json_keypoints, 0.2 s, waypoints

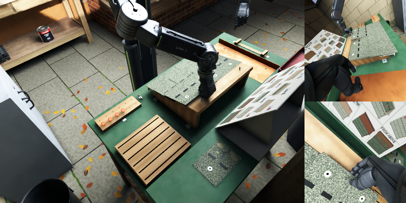R 542 -139 958, -49 -1 -87, 87 -5 -49, 7, tips 13 30 104, 22 49 106, 5 49 106, -8 36 47, -19 35 42. L 388 303 1020, 0 0 -100, -51 86 0, 7, tips 15 -25 91, 15 -54 92, 5 -37 62, -8 -33 55, -18 -32 50. Base. Camera 899 -661 1625, -53 37 -76, 64 76 -8
{"right": {"points": [600.9, -137.7, 1062.5, 530.0, -138.6, 964.7, 553.1, -139.9, 951.6], "thumb": [12.8, 29.5, 104.1], "index": [21.6, 48.7, 106.2], "middle": [5.1, 48.6, 105.7], "ring": [-8.0, 36.0, 46.6], "little": [-18.8, 35.1, 42.4]}, "left": {"points": [388.1, 303.0, 1139.8, 381.0, 314.8, 1019.8, 394.9, 291.3, 1019.8], "thumb": [15.1, -25.5, 90.9], "index": [14.7, -53.9, 92.2], "middle": [5.1, -36.7, 61.9], "ring": [-8.3, -33.4, 55.1], "little": [-17.5, -32.5, 49.9]}, "base": [0.0, 0.0, 0.000]}

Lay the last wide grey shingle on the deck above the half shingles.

{"right": {"points": [600.9, -138.0, 1063.0, 528.7, -138.8, 966.0, 554.7, -140.2, 951.2], "thumb": [12.9, 27.6, 104.1], "index": [20.6, 49.2, 106.1], "middle": [4.6, 49.7, 105.8], "ring": [-8.1, 35.7, 46.8], "little": [-18.0, 35.1, 42.6]}, "left": {"points": [388.0, 303.1, 1139.8, 380.9, 314.9, 1019.9, 394.8, 291.3, 1019.8], "thumb": [15.1, -24.8, 90.9], "index": [14.7, -53.8, 92.1], "middle": [5.1, -36.3, 61.6], "ring": [-8.3, -33.5, 55.1], "little": [-17.3, -32.4, 49.8]}, "base": [-0.1, -0.1, 0.000]}
